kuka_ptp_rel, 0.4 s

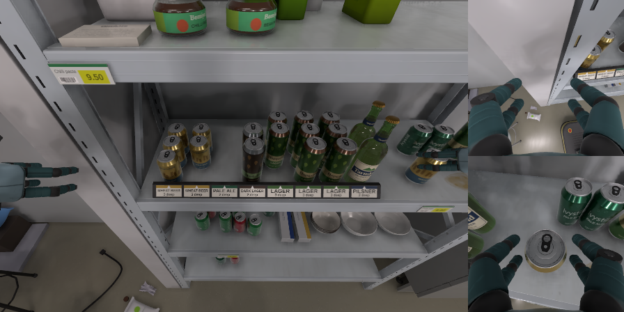R joints 36 49 16 50 61 -72 39, 574 -625 101, 70 12 -70, 17 -99 0, 77, tips 19 -46 131, 19 47 131, -19 47 131, -19 -47 131. L joints -7 35 43 137 60 -98 88, 418 398 206, 70 -10 -71, -14 -99 0, 72, tips 19 44 131, 19 -44 131, -19 -44 131, -19 45 131. Torso joints 934. Base. Head 0 45. Camera 134 -1 557, 70 0 -71, 0 -100 0

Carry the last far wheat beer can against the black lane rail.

R: PTP_REL {A1 -0.04, A2 -0.13, A3 0.02, A4 -0.29, A5 0.01, A6 0.25, A7 -0.28}
R: GRIP(77.8)
L: GRIP(71.8)
